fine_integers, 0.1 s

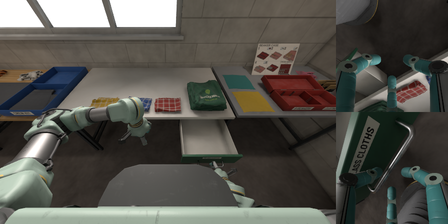R 293 -274 735, 59 0 -81, -81 -1 -59, 41, tips 0 -29 147, 25 14 146, -25 14 146. L 393 129 985, 14 1 -99, 13 99 2, 48, tips 0 32 146, 28 -16 146, -28 -16 147. Base. Head 0 49. Camera 102 -1 1502, 66 0 -75, 0 -100 0
29251,-27383,73471,-18694,18502,-6084,4113,0,-2862,14660,2482,1402,14638,-2492,1399,14635,39298,12945,98520,2016,29979,217,4787,0,3194,14624,2764,-1603,14637,-2759,-1605,14713,0,0,0,-1,8490

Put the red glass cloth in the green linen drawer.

27533,-27418,75851,-18697,18499,-6094,4128,0,-2858,14665,2527,1393,14661,-2446,1470,14718,39278,12955,98527,2015,29977,213,4763,0,3284,14669,2732,-1593,14628,-2755,-1595,14718,7,9,0,5,8489
